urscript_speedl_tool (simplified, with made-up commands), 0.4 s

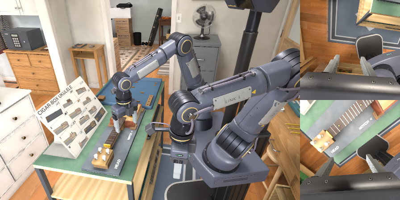R -119 562 723, 0 100 0, 73 0 69, 90. L 78 493 422, -2 100 1, 16 -1 99, 58. Base. Camera 1606, -1 51 86, 100 2 0

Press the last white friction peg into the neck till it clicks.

right: speedl(in_tool([-0.005, 0.017, -0.006, 0.01, 0.00, 0.00]), a=5)
right: rq_move(47)
left: speedl(in_tool([0.001, 0.000, 0.000, 0.00, 0.00, 0.00]), a=5)
left: rq_move(120)
set_base([0.000, 0.000, 0.000])
